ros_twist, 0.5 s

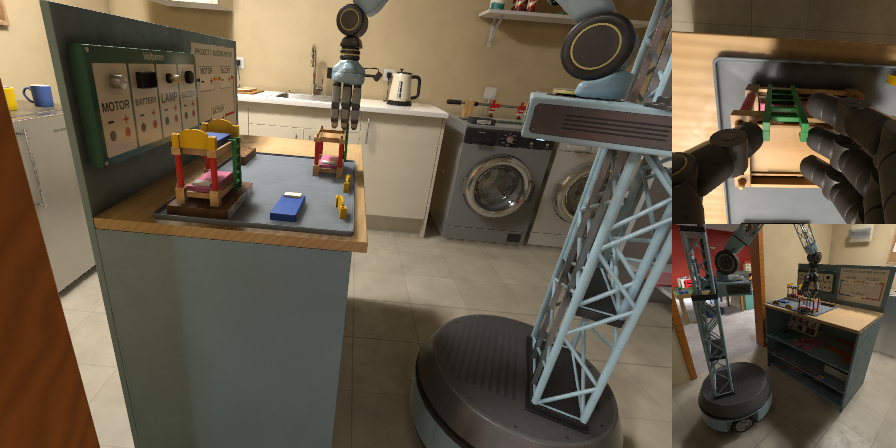R 679 1 981, -2 3 -100, -40 92 4, 35, tips 0 -29 176, 30 27 178, 0 29 178, -30 26 178. Base. Camera 184 1088 1139, 38 -83 -40, -89 -44 8

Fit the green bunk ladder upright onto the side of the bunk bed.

twist: {linear: {x: 0.000, y: 0.000, z: -0.009}, angular: {x: 0.01, y: 0.01, z: 0.00}}
gripper: {position: 0.037}
thumb: {thumb_x: 0.000, thumb_y: -0.006, thumb_z: 0.001}
index: {index_x: 0.000, index_y: 0.002, index_z: 0.000}
middle: {middle_x: 0.000, middle_y: 0.007, middle_z: 0.000}
ring: {ring_x: 0.000, ring_y: 0.002, ring_z: 0.000}
cmd_vel: {linear: {x: 0.000, y: 0.000}, angular: {z: 0.000}}
